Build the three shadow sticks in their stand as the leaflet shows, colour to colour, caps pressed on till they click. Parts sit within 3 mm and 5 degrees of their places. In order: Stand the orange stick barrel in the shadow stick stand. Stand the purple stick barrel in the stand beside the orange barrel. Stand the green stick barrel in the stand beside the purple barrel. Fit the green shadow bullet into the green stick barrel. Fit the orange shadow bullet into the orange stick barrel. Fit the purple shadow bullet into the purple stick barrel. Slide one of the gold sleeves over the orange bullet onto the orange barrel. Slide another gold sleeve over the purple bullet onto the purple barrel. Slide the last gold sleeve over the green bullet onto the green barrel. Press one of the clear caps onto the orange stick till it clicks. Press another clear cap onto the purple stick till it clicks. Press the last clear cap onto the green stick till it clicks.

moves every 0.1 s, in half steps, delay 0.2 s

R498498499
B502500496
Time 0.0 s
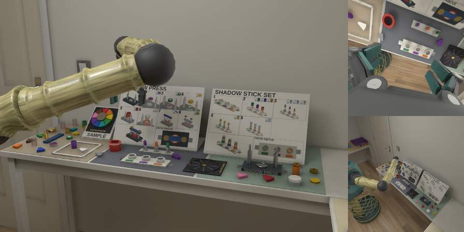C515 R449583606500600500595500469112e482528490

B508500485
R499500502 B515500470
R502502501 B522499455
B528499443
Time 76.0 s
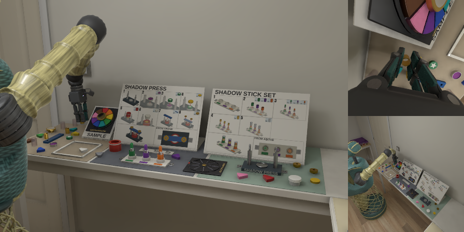C515 R376620695512599497473500404019e417502602

R499458402497476501500
R515462401497472501500
R530468401497472501500e556456425
R547476407497472501500e569470422
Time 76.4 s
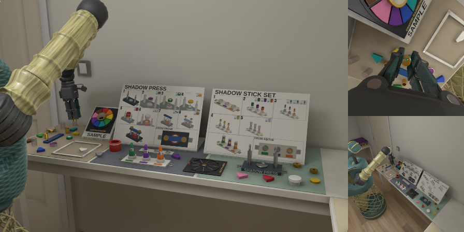C515 R374611674512599499490501401019e424488588

R564484413500470500500e574480420
R577492424500468500500e577490420
R584496432498466499500e579500420
R589500436498466499500e580508419
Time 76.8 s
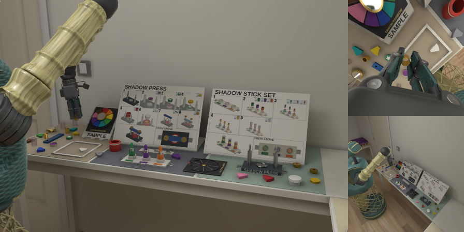C515 R385607655512599502512501401019e439483571

R590502439498466499500e577512415
R590500439500466500500e575514410
R590500439500468500500e572518406
R591500440499466497500e569522404
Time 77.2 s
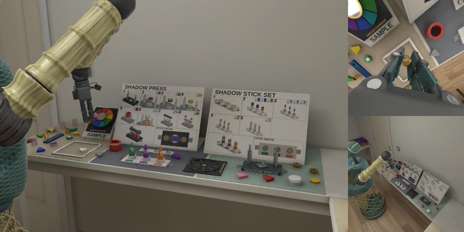C515 R404607641511599505537500407019e456486552

R589502441499466497500e563526402
R589502441500468500500e559528397
R590502439500468500500e553532395
R590500439499468497500e548534392
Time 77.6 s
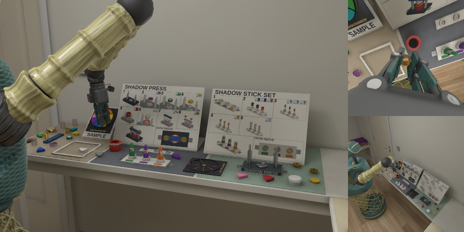C515 R423607628510599507559500419019e471491530

R590500439499468497500e544538392
R589500441498470499500e537540391
R589502441500472500500e530542392
R591502440501474498500e525544394
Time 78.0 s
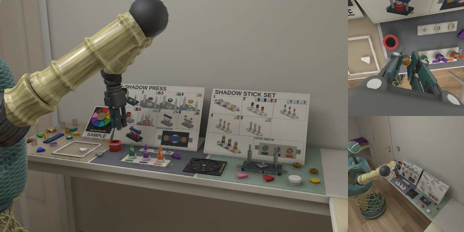C515 R442607614507599509577500436019e481500506

R591504442499474497500e519544401
R591508442498476499500e514546407
R590512444498478499500e509546413
R586516451501482498500e507544426
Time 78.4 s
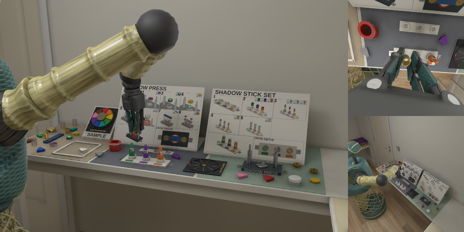C515 R462608601505599511588501453019e485510484

R576520459499486497500e507540441
R555520473499490497500
R531516486498494499500
R513508495
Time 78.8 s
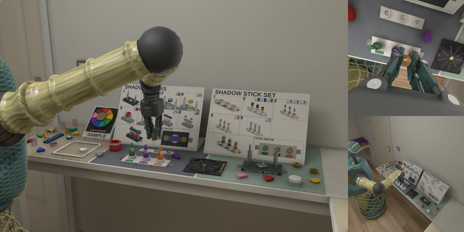C515 R479612591504599511593500464019e487519470

R504502500
R500500500501500498500
hold
hold
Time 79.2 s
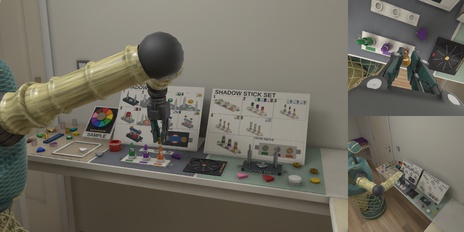C515 R482614590504599511594500466019e487520469

hold
R497502505497500501500
R496506507496500503500
R497510505
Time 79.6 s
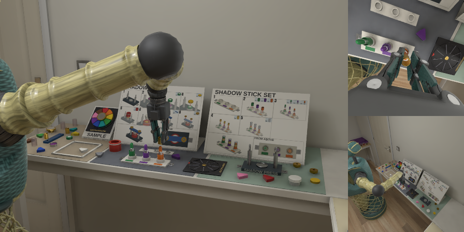C515 R482614590504599511594500466019e487520470

R497510501
R498510499
R498510499
R499510502
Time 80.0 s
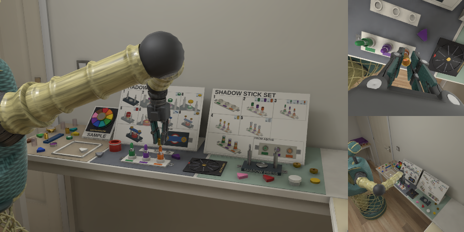C515 R482616590503599510594500466019e487520472

R499510502
R500510500
R498510499
R497510501
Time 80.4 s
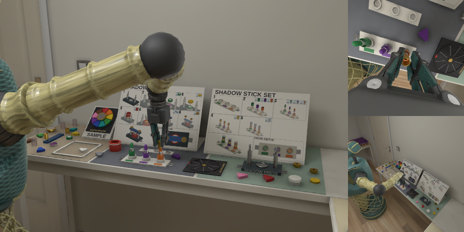C515 R482618590503599510594500466019e488520473

R499512502
R499512502
R498510499
R498510499
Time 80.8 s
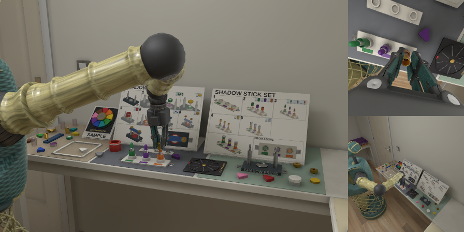C515 R482621590503599510594500466019e488521473

R500510500e504510502
R499510502
R500510500
R500510500
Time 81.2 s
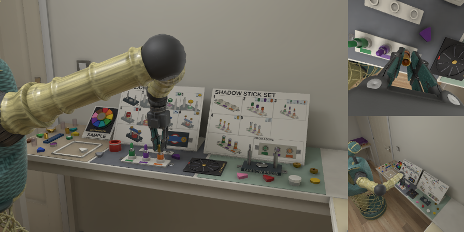C515 R482623590503599510594500466019e489522474

R498510499
R497512501
R499512502
hold
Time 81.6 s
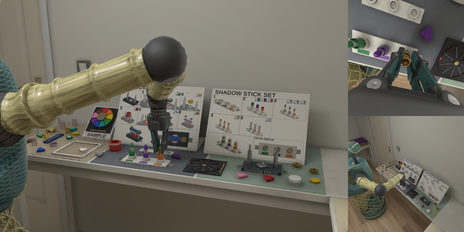C515 R482626590503599510594500466019e489523474

hold
hold
R498500499500500500528
hold
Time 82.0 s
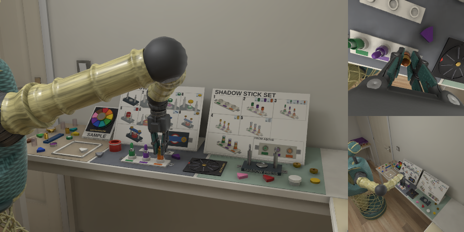C515 R482627590503599510594500466019e489523475

hold
hold
hold
hold
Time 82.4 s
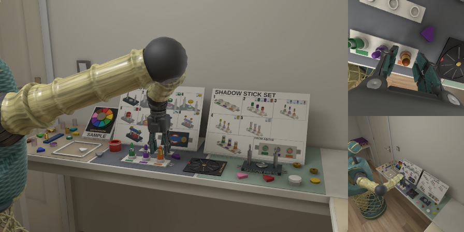C515 R482627590503599510594500466047e489523475

R499486502500500500486
R499470502
R493454505e493486492
R483444512e492480498
R461450530498502499500e493468528
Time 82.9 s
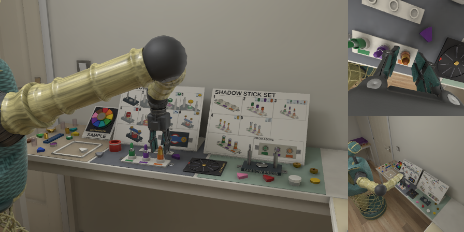C515 R482623591503599510594500466033e488521474

R439464553e495460560
R423478567500504500500e496460581
R418486569e494462590
R416494568500504500500e491466596
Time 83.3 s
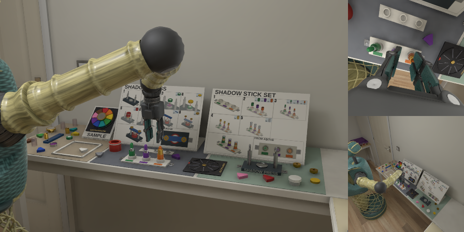C515 R472613599504599509594500465033e487513485

R416500568500504500500e489472599
R415502570502504501500e485474599
R415502570502506501500e481474599
R416502568501506503500e478480600
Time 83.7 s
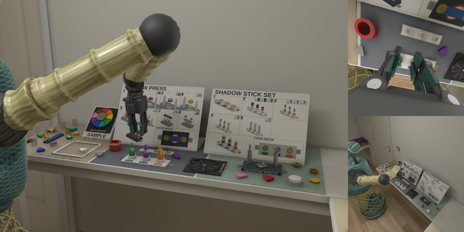C515 R454612613505599509592499462033e484506506

R418502569501504503500e473482600
R417504571502506501500e469484601
R416504568502506501500e465486599
R415502570502506501500e461488599
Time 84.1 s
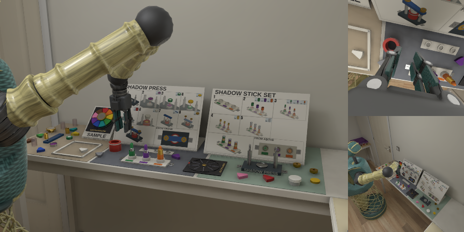C515 R436613628505599509591500458033e478502529

R418502569502506501500e458492595
R416504568502506501500e454496594
R418502569502506501500e452496590
R418502569500504500500e447498590
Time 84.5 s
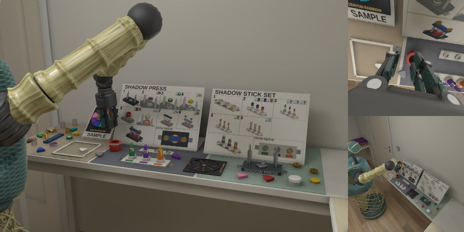C515 R418614643505599509589500454033e468500550

R418502569500504500500e445502586
R416504568502506501500e442504583
R416502568502506501500e441506580
R418502567502506501500e438510577
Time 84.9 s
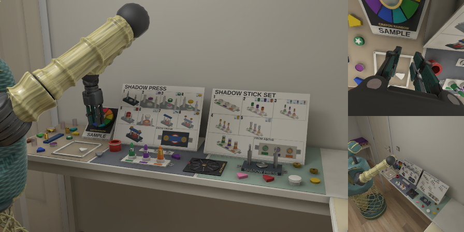C515 R401614659506599509587499450033e456500570

R418506567e437512574
R418510567503504499500e435516573
R417510566503504499500e434522572
R417516566502504501500e431526569
